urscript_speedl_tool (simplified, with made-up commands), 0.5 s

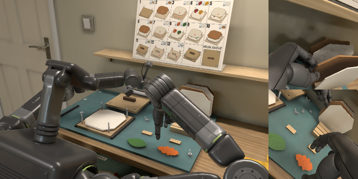R 90 453 721, 0 100 0, 34 0 94, 63, tips 15 8 124, 24 85 126, 6 86 125, -9 40 66, -21 39 59. L 186 462 1015, 73 54 -42, -50 0 -87, 0, tips 15 -39 124, 24 -53 126, 6 -54 125, -10 -40 64, -21 -39 58. Base. Camera 578, 0 39 92, 100 1 0

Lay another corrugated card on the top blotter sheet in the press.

right: speedl(in_tool([0.000, 0.000, 0.000, 0.00, 0.00, 0.00]), a=5)
right: rq_move(89)
right: set_thumb([0.000, 0.000, 0.000])
right: set_index([0.000, 0.000, 0.000])
right: set_middle([0.000, 0.000, 0.000])
right: set_ring([0.000, 0.000, 0.000])
right: set_little([0.000, 0.000, 0.000])
left: speedl(in_tool([-0.062, 0.002, -0.172, -0.01, 0.01, -0.01]), a=5)
left: rq_move(255)
left: set_thumb([0.003, -0.009, -0.004])
left: set_index([-0.001, 0.005, -0.003])
left: set_middle([-0.001, 0.007, -0.004])
left: set_ring([0.000, 0.000, -0.008])
left: set_little([0.001, -0.002, -0.006])
set_base([0.000, 0.000, 0.000])
